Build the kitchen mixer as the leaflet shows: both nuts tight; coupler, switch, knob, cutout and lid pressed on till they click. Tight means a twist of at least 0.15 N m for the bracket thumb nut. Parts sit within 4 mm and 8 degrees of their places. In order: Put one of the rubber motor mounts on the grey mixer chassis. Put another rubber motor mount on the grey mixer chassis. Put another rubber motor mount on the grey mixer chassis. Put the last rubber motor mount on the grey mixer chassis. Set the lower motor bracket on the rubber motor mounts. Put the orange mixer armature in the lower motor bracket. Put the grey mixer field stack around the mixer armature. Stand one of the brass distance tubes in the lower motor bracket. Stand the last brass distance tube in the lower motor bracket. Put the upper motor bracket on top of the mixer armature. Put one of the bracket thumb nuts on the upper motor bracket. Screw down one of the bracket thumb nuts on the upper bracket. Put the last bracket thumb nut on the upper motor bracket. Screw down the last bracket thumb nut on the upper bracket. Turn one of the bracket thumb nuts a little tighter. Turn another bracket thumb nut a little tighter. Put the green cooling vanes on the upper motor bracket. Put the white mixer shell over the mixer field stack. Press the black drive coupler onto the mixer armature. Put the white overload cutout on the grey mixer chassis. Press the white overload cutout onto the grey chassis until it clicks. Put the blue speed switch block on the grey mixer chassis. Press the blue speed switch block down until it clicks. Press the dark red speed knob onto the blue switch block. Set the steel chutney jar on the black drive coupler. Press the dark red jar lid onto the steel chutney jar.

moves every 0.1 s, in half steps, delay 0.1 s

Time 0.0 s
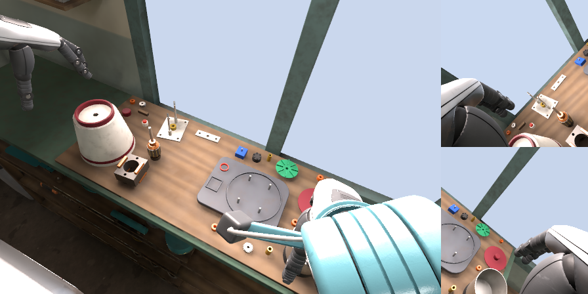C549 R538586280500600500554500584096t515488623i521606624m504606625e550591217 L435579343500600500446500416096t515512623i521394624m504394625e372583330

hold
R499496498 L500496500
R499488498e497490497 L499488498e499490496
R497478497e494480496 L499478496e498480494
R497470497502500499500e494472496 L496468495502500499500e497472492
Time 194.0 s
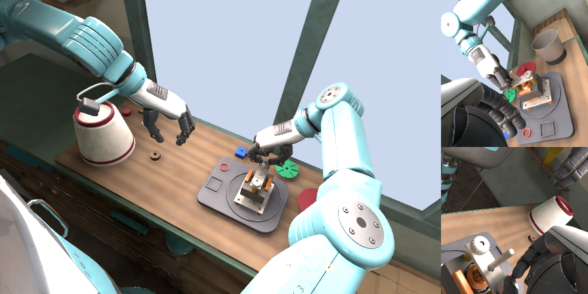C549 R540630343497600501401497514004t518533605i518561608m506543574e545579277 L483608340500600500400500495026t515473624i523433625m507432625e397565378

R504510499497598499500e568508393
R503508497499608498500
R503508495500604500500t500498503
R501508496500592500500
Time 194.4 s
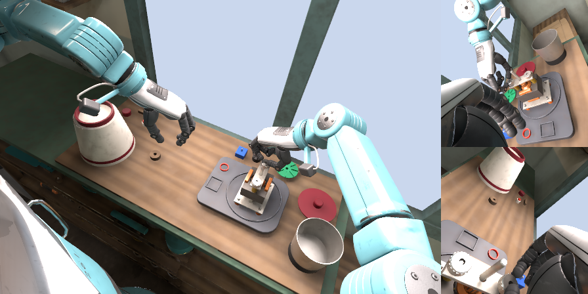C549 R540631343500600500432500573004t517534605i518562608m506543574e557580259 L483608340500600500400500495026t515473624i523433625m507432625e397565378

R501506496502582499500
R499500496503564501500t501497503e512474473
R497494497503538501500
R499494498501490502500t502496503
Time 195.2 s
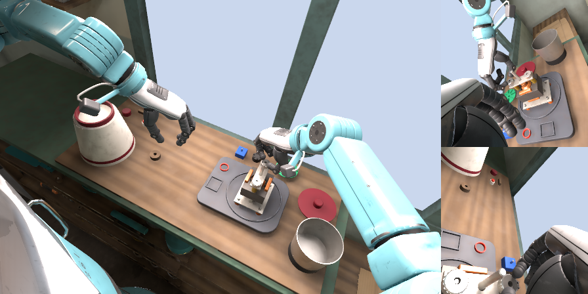C549 R541630342500600500443500582007t518531608i518561608m506543574e560576252 L483608340500600500400500495026t515473624i523433625m507432625e397565378

R496502501501392502500t500501499
R496502501500396500500
R498504501500420500500
R498510501499452498500
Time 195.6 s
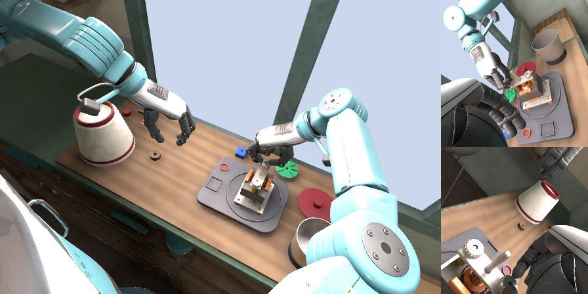C549 R540630343497600500401497517005t518532606i518561608m506543574e546580275 L483608340500600500400500495026t515473624i523433625m507432625e397565378

R502512499499502496500
R503510501499552496500e550512435
R504510499499586498500t499500501e572514400
R503508497499602498500e565508392
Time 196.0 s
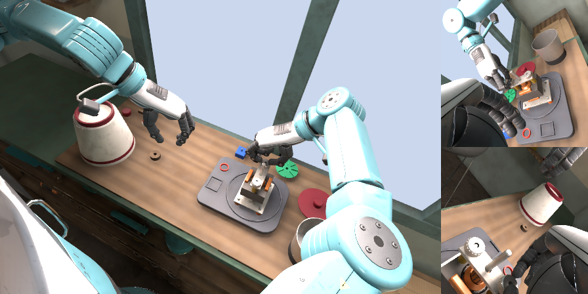C549 R540631343499600500406499533005t517533605i518562608m506543574e549580273 L483608340500600500400500495026t515473624i523433625m507432625e397565378

R503508497499606498500e551498401
R503508495500600500500t501499503e537486420
R501508496501592502500
R499504496503578501500t502498503
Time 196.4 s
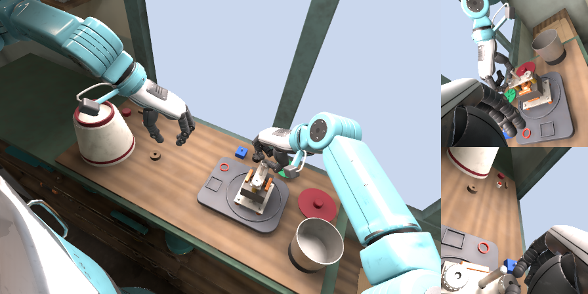C549 R541631343500600500450500587004t516534605i518562608m506543574e559579254 L483608340500600500400500495026t515473624i523433625m507432625e397565378

R499496496503554501500t502498503
R497494499501516502500t502497503
R497496499501468502500
R498498501500432500500
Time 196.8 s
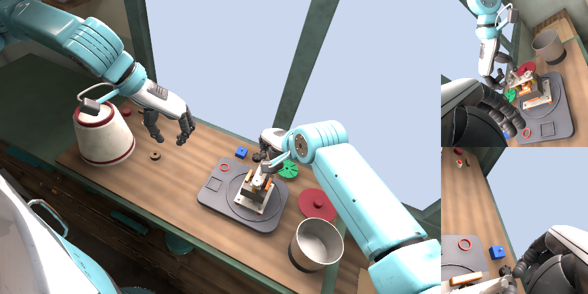C549 R540630342499600500469500595005t518532608i518561608m506543574e561577250 L483608340500600500400500495026t515473624i523433625m507432625e397565378

R501498502502412499500t500499500
R499500503503398501500t499500499e468530568
R496500501503392501500t499501499
R496502501500394500500
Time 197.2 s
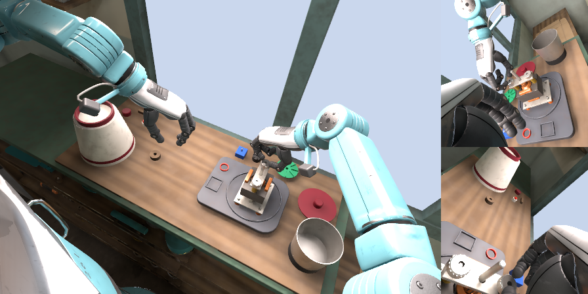C549 R540630343499600500421499562006t518532607i518561608m506543574e558581257 L483608340500600500400500495026t515473624i523433625m507432625e397565378

R496498501500410500500t500501499
R498498501499446498500
hold
R502500499
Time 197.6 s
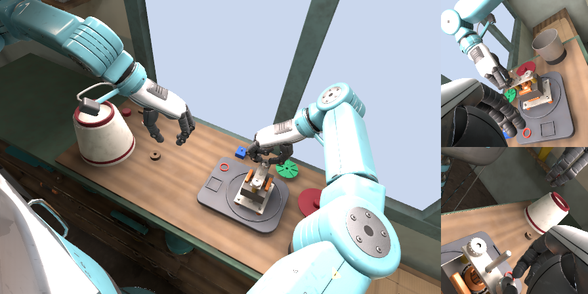C549 R540630343498600500401498515005t518533606i518561608m506543574e547580275 L483608340500600500400500495026t515473624i523433625m507432625e397565378

hold
R501500502500500500500
hold
hold
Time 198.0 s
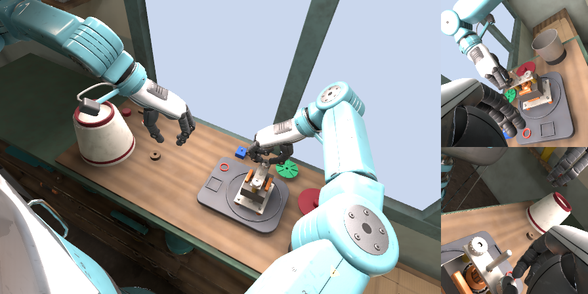C549 R540630343498600500401498514005t518533606i518561608m506543574e546580276 L483608340500600500400500495026t515473624i523433625m507432625e397565378

L501500502
hold
hold
hold
R499508498500490500500
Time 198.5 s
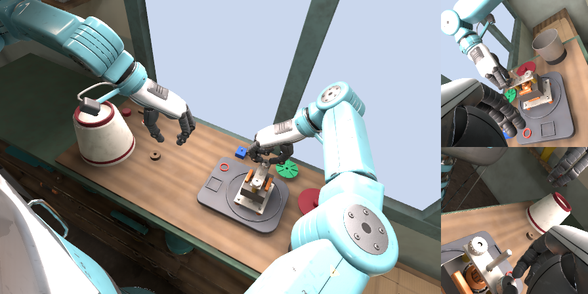C549 R540630343498600500401498514005t518533606i518561608m506543574e546580276 L483608341500600500400500495026t515473624i523433625m507432625e397565378

R499514498
R500514500499524498500
R502512499499568498500e560518419
R503510497500594500500t500500501i500501501e570516393
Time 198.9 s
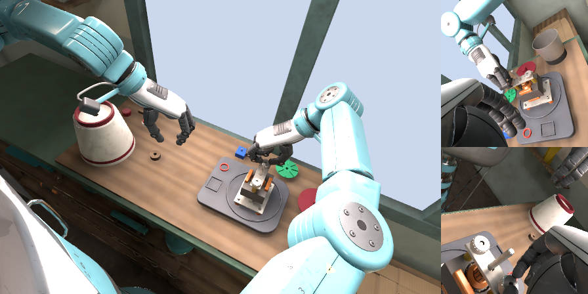C549 R540630343499600500401499517005t518533606i518561607m506543574e547580275 L483608341500600500400500495026t515473624i523433625m507432625e397565378

R505510496500606500500e560508394
R503510497501606502500e545498407
R503510497501598502500t501499502
R501508496501588502500i499501502
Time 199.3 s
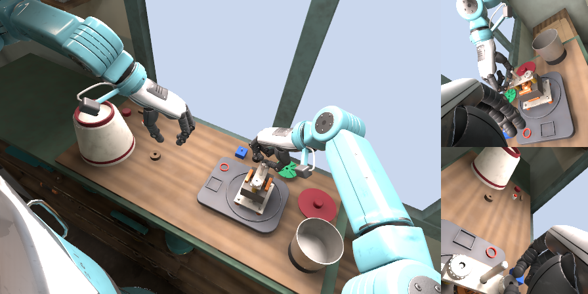C549 R540630343501600500436500577004t517533605i518561607m506543574e559581255 L483608341500600500400500495026t515473624i523433625m507432625e397565378

R501502497501568502500e510504467
R499496498501540502500t501498502i499501502
R501496497501490502500
R500498500500442500500
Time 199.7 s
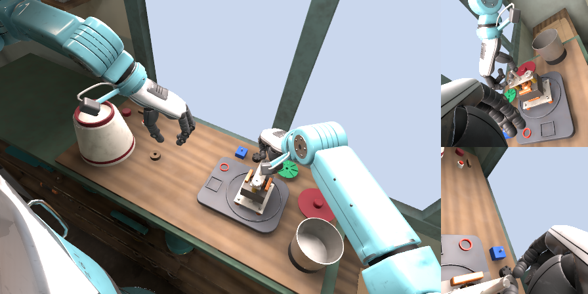C549 R540630342500600501479499598005t518533607i518562608m506543574e561580248 L483608341500600500400500495026t515473624i523433625m507432625e397565378

R499500503500414500500t500500499i500500499
R499500503500402500500i500499499
R498500501501396502500
R496500501501394502500
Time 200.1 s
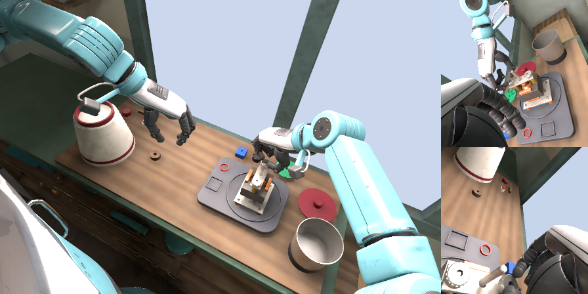C549 R540630342499600500426499567006t518532607i518562608m506543574e556583260 L483608341500600500400500495026t515473624i523433625m507432625e397565378

R496500501500398500500
R496504501499424498500
R498512501499458498500
R504512499499514498500
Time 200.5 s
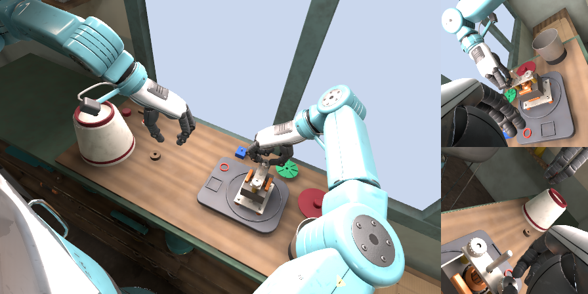C549 R539630343498600500401498512005t518532606i518562608m506543574e545580277 L483608341500600500400500495026t515473624i523433625m507432625e397565378

R504510499499564498500e557516424
R504510499497596499500
R503508497497610499500t500499502
R503508495500610500500
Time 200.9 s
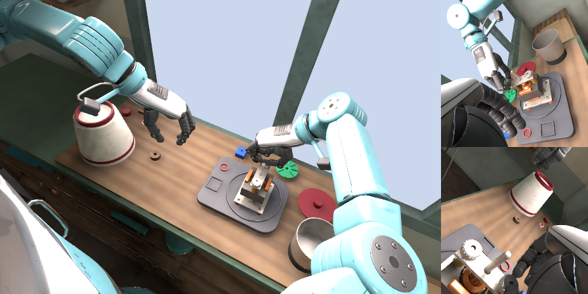C549 R540631343499600500411499546004t517533605i518562608m506543574e553582265 L483608341500600500400500495026t515473624i523433625m507432625e397565378

R503508495502600499500
R501508496503590501500t501498503
R499500496503568501500i500498499
R499494498501540502500e505502484
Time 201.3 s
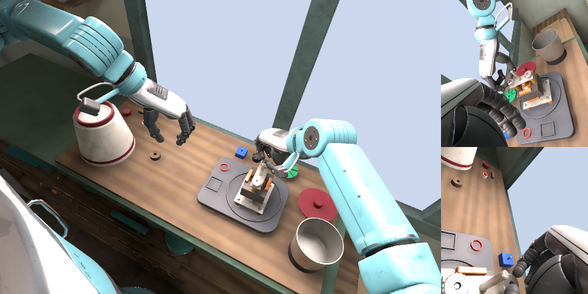C549 R541631343501600500464500593004t517534605i518562608m506543574e560581250 L483608341500600500400500495026t515473624i523433625m507432625e397565378

R499494498501490502500t501497503
R497498499501442502500t501498502
R498498501500414500500
R499500503502402499500t500500499i500501500
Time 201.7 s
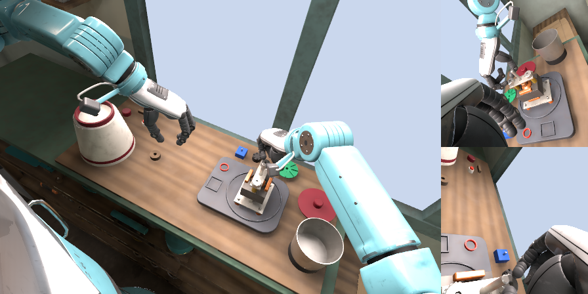C549 R540630342499600500462500592006t518532608i518561607m506543574e560582250 L483608341500600500400500495026t515473624i523433625m507432625e397565378

R499500503503396501500t500501498
R499500503501394502500
R499500503500396500500
R496506501499422498500
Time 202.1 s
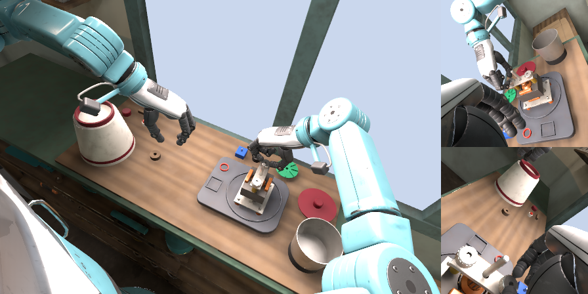C549 R540630342498600500410498544006t518532607i518562607m506543574e553583266 L483608341500600500400500495026t515473624i523433625m507432625e397565378

R497512499499460498500
R502512499499516496500
R504512499499564496500e555518425
R504510499499594498500t500500501e570518393
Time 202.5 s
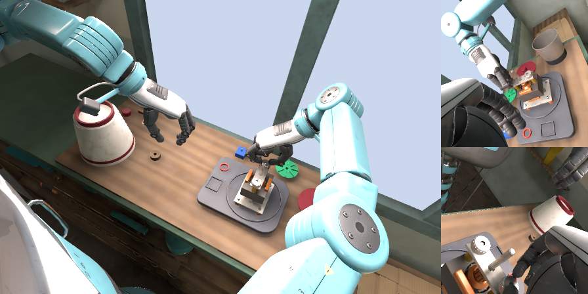C549 R540631343499600500402499522005t518533605i518562607m506543574e549583271 L483608341500600500400500495026t515473624i523433625m507432625e397565378

R503508497500608500500t500499502i500499500
R503508495500610500500
R501508496500602500500t501498503
R501506496501590502500i500498500
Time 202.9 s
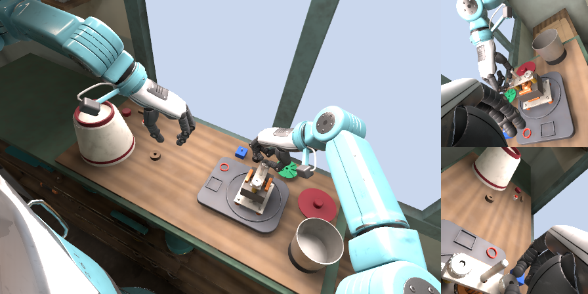C549 R540631343500600500443500582004t517534605i518563608m506543574e559583252 L483608341500600500400500495026t515473624i523433625m507432625e397565378

R499500496503568501500t501498504
R499494496503540501500t501497504
R499494498503490501500i500497499
R499498498500442500500t501497502i500499499
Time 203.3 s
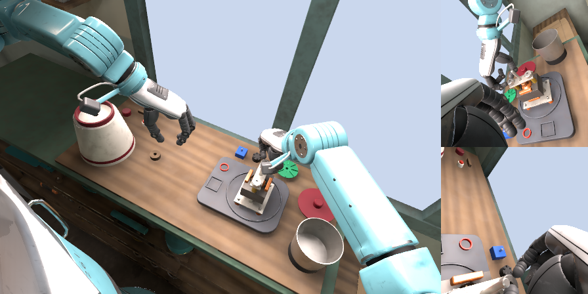C549 R540630342500600500479500598004t517533607i518562608m506543574e561581248 L483608341500600500400500495026t515473624i523433625m507432625e397565378

R499500503500414500500
R499500503502402499500t500500499i500501500
R497498503503396501500t500501498
R496500501501394502500e447486602
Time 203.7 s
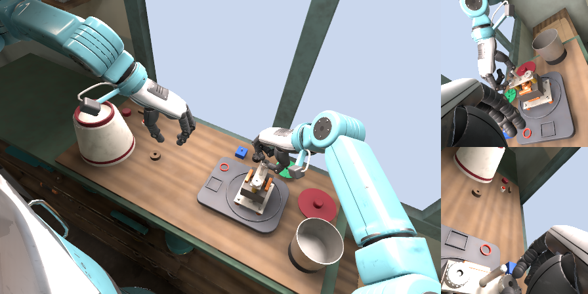C549 R540630342499600500426499567006t518531608i518561608m506543574e556584260 L483608341500600500400500495026t515473624i523433625m507432625e397565378

R499500503500396500500
R498506501501422497500t500501499
R497512499499460498500
R502512499499516496500
